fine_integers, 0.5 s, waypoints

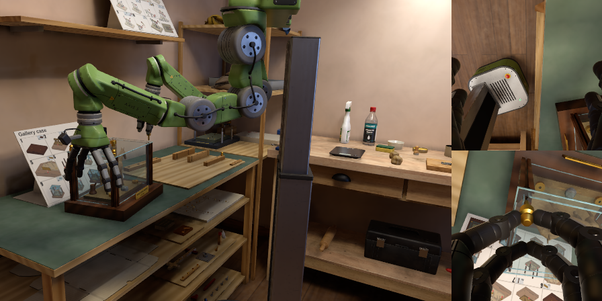R 470 -62 1090, 20 2 -98, -11 99 0, 8, tips 18 -11 146, 18 13 146, -18 5 146, -18 -6 145. L 440 450 1045, 0 0 -100, 92 -39 0, 126, tips 18 74 147, 18 -74 147, -18 -74 147, -18 74 147. Base. Camera 0 1332 1356, 10 -97 -23, -99 -11 4
46957,-6229,108967,-1571,29305,188,773,1819,-1117,14587,1842,1255,14585,-1842,492,14555,-1842,-581,14526,43972,45023,104538,26223,17298,-69,12610,1842,7400,14657,1842,-7406,14654,-1842,-7406,14654,-1842,7408,14653,0,0,0

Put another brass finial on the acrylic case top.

46957,-6229,107767,-1585,29319,117,0,1819,36,14069,1842,-462,13823,-1842,-1075,13722,-1842,907,13741,43989,44975,104551,26227,17300,-63,12610,1842,7400,14657,1842,-7406,14654,-1842,-7406,14654,-1842,7408,14653,-19,-54,1
